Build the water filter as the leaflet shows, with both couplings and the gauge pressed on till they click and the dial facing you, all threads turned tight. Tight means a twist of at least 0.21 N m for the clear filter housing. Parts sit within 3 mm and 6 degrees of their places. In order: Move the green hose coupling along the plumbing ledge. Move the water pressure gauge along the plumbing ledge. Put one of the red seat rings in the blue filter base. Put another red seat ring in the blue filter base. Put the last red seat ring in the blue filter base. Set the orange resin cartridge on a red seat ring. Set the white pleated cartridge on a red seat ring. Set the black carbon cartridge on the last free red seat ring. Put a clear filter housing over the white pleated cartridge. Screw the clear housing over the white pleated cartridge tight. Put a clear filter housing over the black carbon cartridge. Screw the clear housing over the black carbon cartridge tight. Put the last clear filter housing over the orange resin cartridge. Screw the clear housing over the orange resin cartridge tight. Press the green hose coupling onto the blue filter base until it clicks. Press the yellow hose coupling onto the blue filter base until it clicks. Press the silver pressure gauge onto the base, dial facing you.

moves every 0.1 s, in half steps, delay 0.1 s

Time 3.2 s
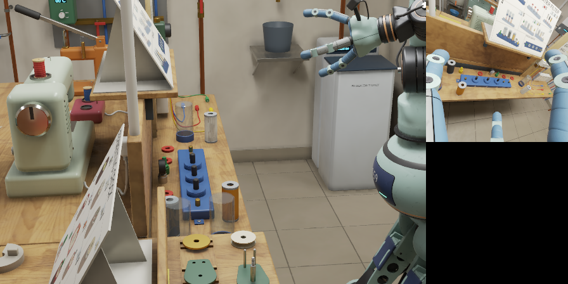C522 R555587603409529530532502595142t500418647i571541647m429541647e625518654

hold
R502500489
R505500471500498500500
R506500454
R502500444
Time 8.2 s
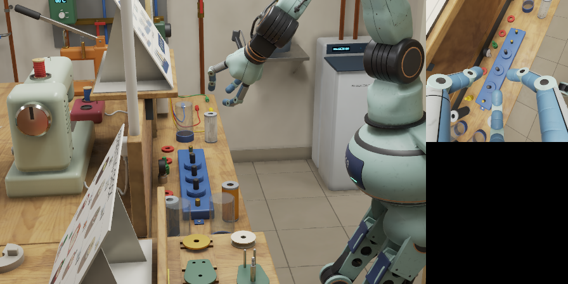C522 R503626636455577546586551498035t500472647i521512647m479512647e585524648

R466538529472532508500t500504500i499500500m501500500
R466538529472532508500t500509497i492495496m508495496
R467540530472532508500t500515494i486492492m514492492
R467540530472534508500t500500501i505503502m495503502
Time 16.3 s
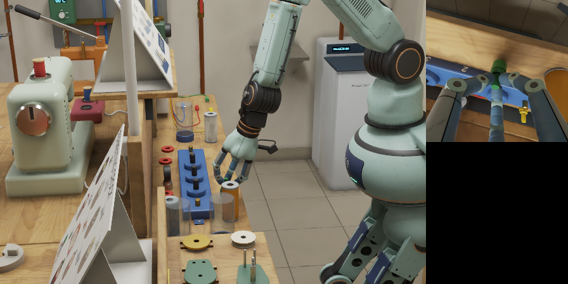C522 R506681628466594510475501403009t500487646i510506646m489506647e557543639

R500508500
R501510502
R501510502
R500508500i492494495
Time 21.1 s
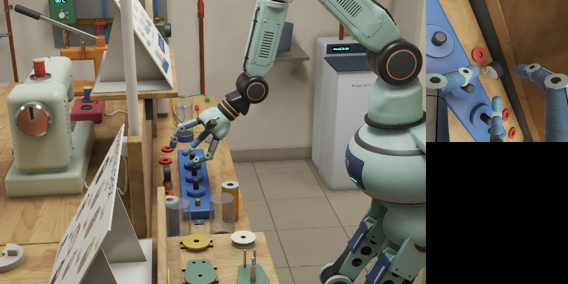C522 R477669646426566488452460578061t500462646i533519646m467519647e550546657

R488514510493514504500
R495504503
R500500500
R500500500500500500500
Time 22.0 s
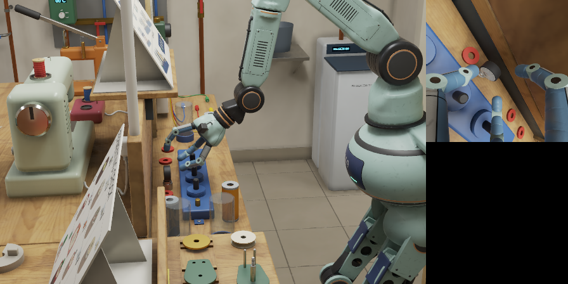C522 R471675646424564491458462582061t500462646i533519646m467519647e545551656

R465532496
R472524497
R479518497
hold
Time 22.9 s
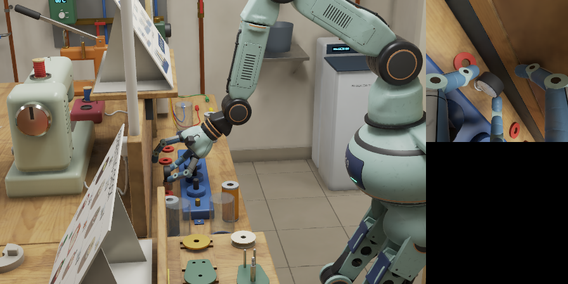C522 R465680646424564491458462582047t500469647i527515647m472516647e540558655

Rt500502498i496498498m505497497
Rt500508496i490495495m513491494
Rt500515493i483491491m519487490
Ri486492493m517487492
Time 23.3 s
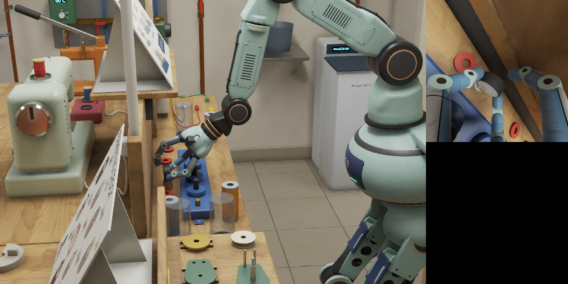C522 R465680646424564491458462582039t500470646i520511644m476517645e540558655

Rt500517494i491494496m515485492
Ri493496498m515484493
Rm514483493
hold
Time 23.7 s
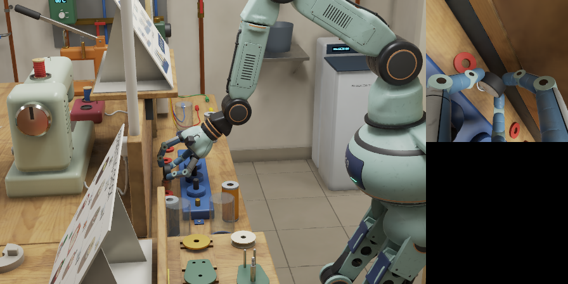C522 R465680646424564491458462582034t500471646i514509642m477517645e540558655

Ri493495497m515482492
hold
R500490500m515481491
R500472500
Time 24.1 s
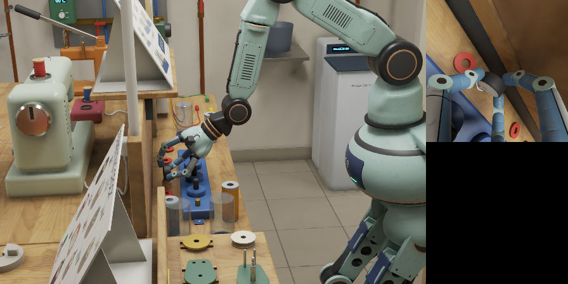C522 R465679646424564491458462582034t500471646i514509642m476516646e541557655

R505458504
R514450510500502500500
R527448523499502498500i495495496m514481491
R541442538499504498500
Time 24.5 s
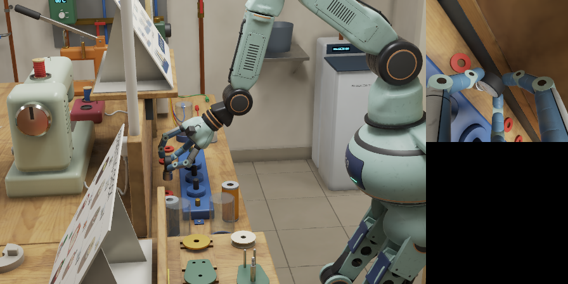C522 R467671647424564491459462583034t500470646i514509642m476516646e548548657

R552446552497504499500
R559454560497504499500
R562468567498504497500
R564484571498506497500t500517494i496496498m514480491
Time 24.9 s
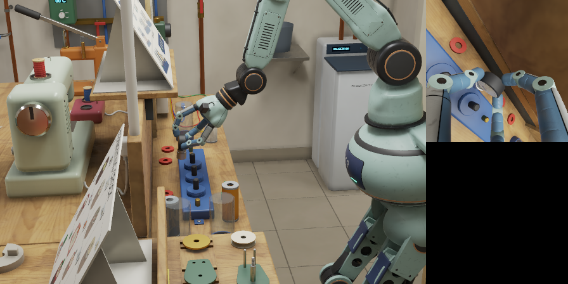C522 R481659661425565492461464585034t500470646i513508641m475515646e559537664

R563504569496506498500
R561526563
R554548551499504498500
R549564540499506498500
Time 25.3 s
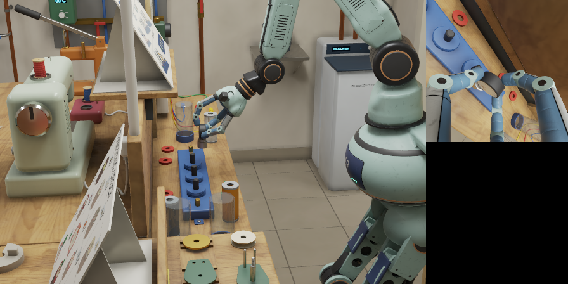C522 R493663673425566493463466586034t500470646i513508642m475514646e559538672

R539568528499504498500
R529560515499502498500
R518542505499502498500
R507520500i497496498m514480491
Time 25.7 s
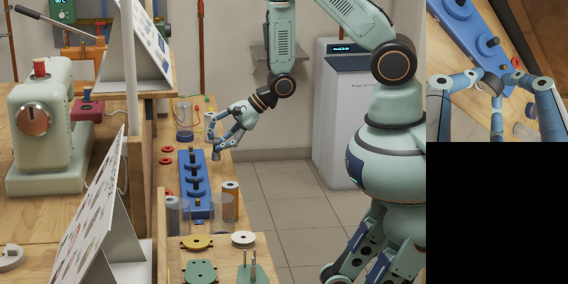C522 R500676678426567494465468588034t500470646i513508642m475514646e549548678

hold
hold
hold
R498502501502500499500
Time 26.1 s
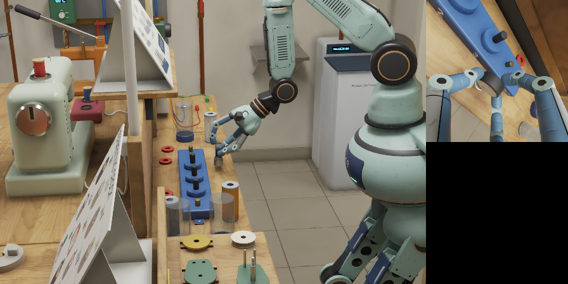C522 R501677678426567495465468588034t500469646i513508642m475514646e549549678

R498506501504500500500
R498510501504500500500i498496498m514481491
R498510501
R498510501
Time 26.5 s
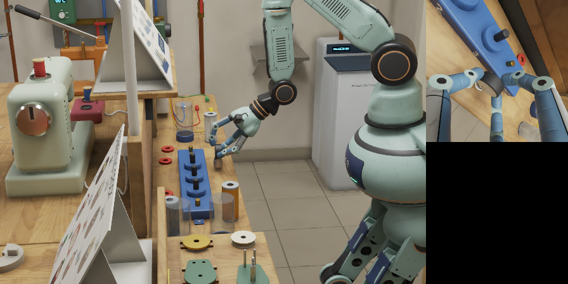C522 R500679679426567496465466587034t500469646i514508642m475514646e547550678

R500510500
R500508500
hold
Ri499496499
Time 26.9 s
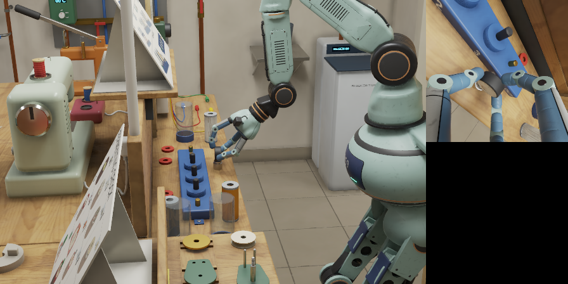C522 R500681679426567496465466587034t500469646i514508642m475514646e546552678

hold
hold
Rt500509497i499498499m508492497
Rt500499500i499500500m501500500
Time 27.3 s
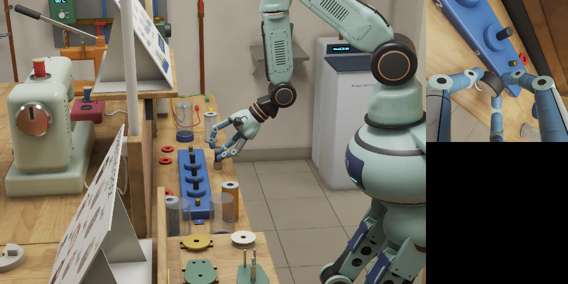C522 R500681679426567496465466587035t500469646i514507642m475514646e546552678

Rt500498500i501502500m498501500
Rt500496500i503503500m496501500
R500502500t500493500i513508502m493503500
Rt500493500i515508503m492504500
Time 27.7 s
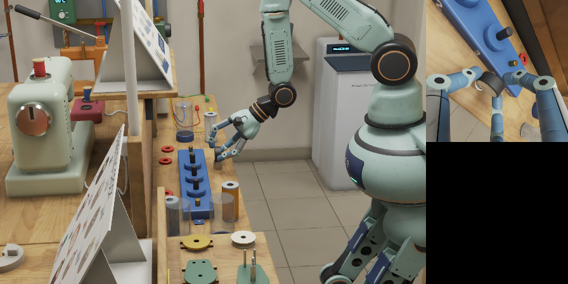C522 R500681679426567496465466587048t500463647i521512643m470517646e546552678

Rt500497500i513507503m496503500
Ri508505502m499501500
hold
Rt500501500i503502501
